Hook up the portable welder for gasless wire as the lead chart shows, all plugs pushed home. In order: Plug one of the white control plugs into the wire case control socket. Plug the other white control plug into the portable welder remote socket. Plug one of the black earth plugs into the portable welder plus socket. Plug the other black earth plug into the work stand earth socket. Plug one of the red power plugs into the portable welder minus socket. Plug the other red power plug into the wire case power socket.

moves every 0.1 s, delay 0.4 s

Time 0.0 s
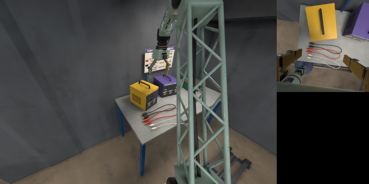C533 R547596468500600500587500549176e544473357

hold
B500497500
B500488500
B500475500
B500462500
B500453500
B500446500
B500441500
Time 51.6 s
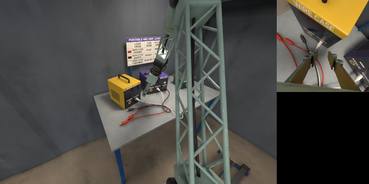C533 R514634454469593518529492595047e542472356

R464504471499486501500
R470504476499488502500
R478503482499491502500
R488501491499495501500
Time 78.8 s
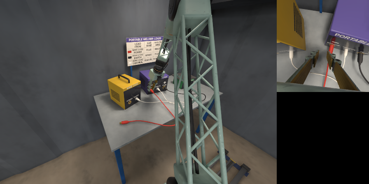C533 R533636479483594530586499551037e545480367

R469499454498481501500
R469500454498481501500
R469500453498481501500
R469501453497481502500
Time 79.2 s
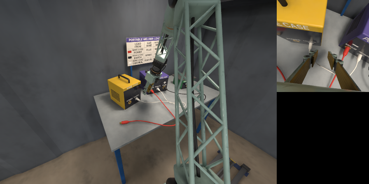C533 R520634459476594526569498572047e541472356

R468501454497480502500
R469502454498480501500
R469502453498481501500
R469503453498481501500
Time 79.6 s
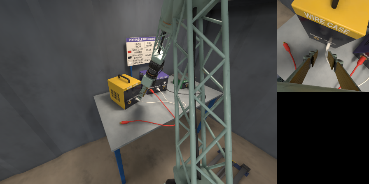C533 R507634440471594519547497588047e536466347

R469504453497481501500
R469505454497481502500
R471505456498482502500
R473506459498483501500
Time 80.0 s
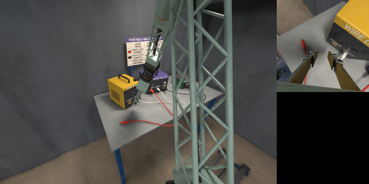C533 R493634420467594510521497598047e531463340

R477506465498486501500
R483505474498489501500
R491502486
R497501495498498501500
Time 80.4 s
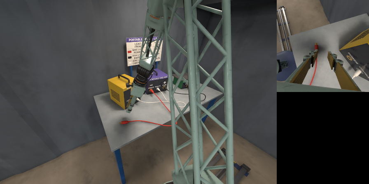C533 R481636401465594500495498600047e526461335

hold
hold
R500514501499499501493
R500527502
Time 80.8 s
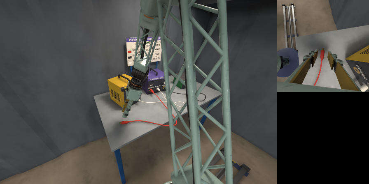C533 R475638391466594495483499598047e521460332

R500536504499499500500
R501534501499498500500
R500534502
R500530500
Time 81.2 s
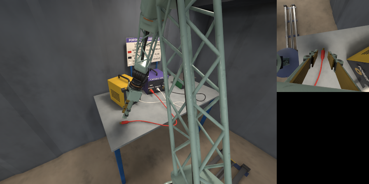C533 R475642392465593494482500598045e521461335

R501524500
R501519500
R500510500
hold
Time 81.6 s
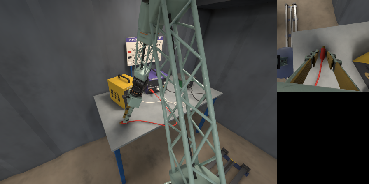C533 R475656393465593491479502598040e518470350

R500501499501500499460
hold
R500501500500500500500
hold
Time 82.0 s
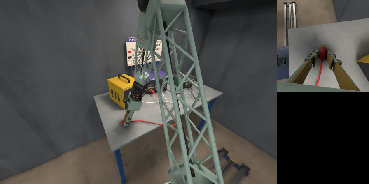C533 R475663393465593492480501598040e516475357

R500500500
hold
hold
hold
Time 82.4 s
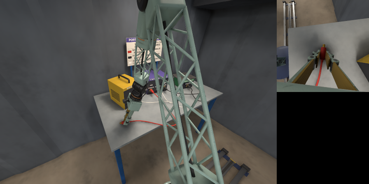C533 R475663393465593492480501598024e516475356

R500487500
R501473501500501500500
R504460505500505500500
R507457511499509500500
R511458515499513500500
R514464519500516500500
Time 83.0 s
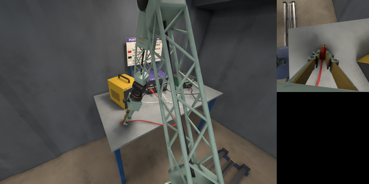C533 R475661392465593492480501598023e517473354

R515472520500518500500
R515481520500518500500
R514490521500518499500
R514495520500517499500
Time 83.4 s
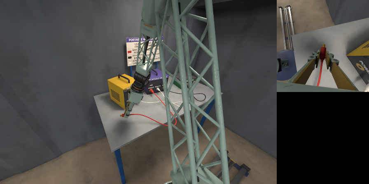C533 R478644397465593497492501600023e522464340

R514498520501518499500
R515500520501518499500
R515502520501518499500
R515505520501518499500
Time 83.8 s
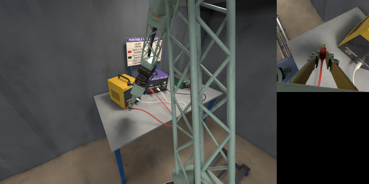C533 R484635405465593506519501598023e527460333

R515508520501518499500
R514512520501517499500
R510517520501515499500
R505520519501513499500
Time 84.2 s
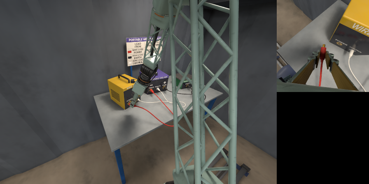C533 R491635414468594514544502590023e529460334

R498521518501509498500
R492521517501505499500
R488520515
R487517513
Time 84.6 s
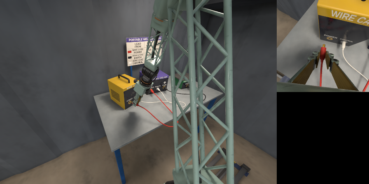C533 R496640423472594522565502576023e529463339

R492509507
R497502503
hold
hold
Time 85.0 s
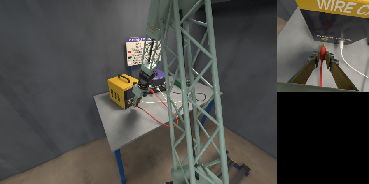C533 R494649430475594524571501570023e525469349

hold
R498500501499500499500
R496499503499500498500
R496500504
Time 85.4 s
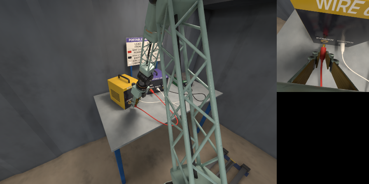C533 R492651432475594525571500570023e524470352

R496500503
R496500504
R496499504
R497499504
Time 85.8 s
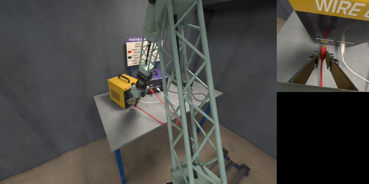C533 R491651433476594524571500570023e523471352

R497499503
R497500503
R496500504
R496499504
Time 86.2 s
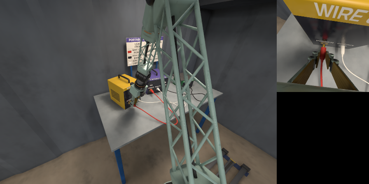C533 R489651434477594524571500570023e522471353

R495500505
R495500505
R494500506
R495500505
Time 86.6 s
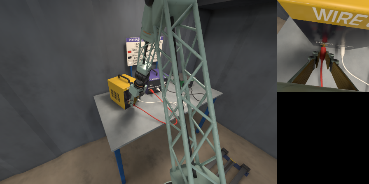C533 R488651436477594524571500570023e521472353

R494500506
R493500507
R492500508
R492500508
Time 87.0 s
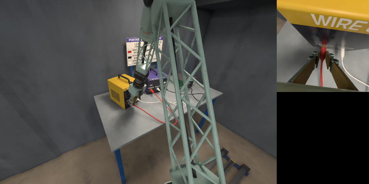C533 R487651437477594523571500570023e520472354

hold
hold
hold
R496500504
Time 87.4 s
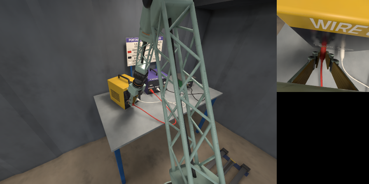C533 R486651438477595523571500570023e520473354

R497500502
R499499500
R500499499
R500499498
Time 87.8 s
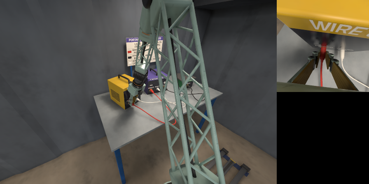C533 R486651438478595523571500570023e520473355

R500499498
hold
hold
R497499502
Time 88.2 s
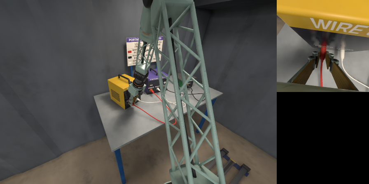C533 R486651438477594524572500570023e520473354

R494499505
R494499506
R494500505501500501514
R496500504
R498500502
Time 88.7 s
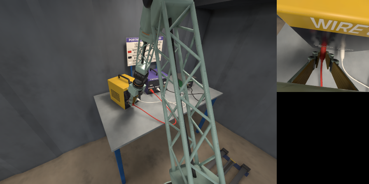C533 R486651438477594524572500570023e520473354

R501501498
R503499497
hold
hold
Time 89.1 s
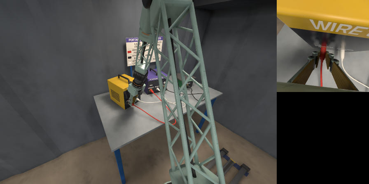C533 R485651438477594524571500570028e520473354

hold
R501487499
R503474497
R509464491
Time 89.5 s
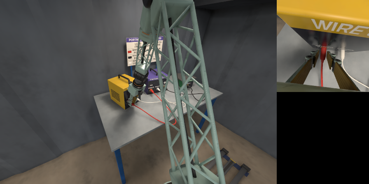C533 R486651438477594524571500570037e520473354

R514464486
R520462479
R523464477
R523468476
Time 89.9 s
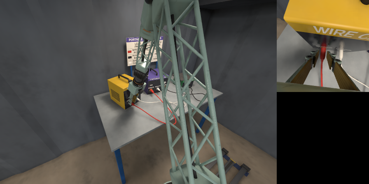C533 R486645437477594524571500570037e521470350

R522471478
R518476482
R513482487
R507491493
